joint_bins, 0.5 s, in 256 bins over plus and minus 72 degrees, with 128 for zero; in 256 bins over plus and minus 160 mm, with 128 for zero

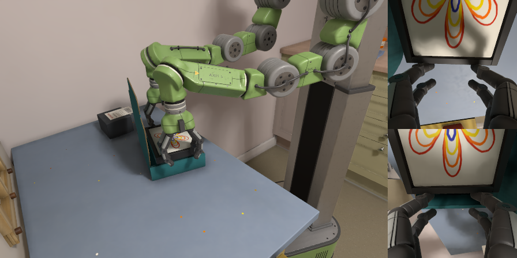R joints -18 19 54 28 41 -127 56, 592 -53 89, 1 -7 -100, 99 10 0, 64, tips 19 -39 146, 18 41 147, -18 40 147, -18 -40 147. L joints -3 5 63 37 45 -135 58, 567 198 91, -2 9 -100, -99 -11 1, 64, tips 18 40 147, 18 -40 147, -18 -40 146, -18 39 146. Torso joints 728. Base. Camera 658 809 544, -18 -84 -51, -97 24 -6

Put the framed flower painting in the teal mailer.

133 133 124 126 127 130 123 132 128 128 128 128 127 128 128 128 128 128 128 128 124 136 123 123 126 132 129 133 128 127 127 128 128 128 128 128 128 128 128 128 128 128 128 128
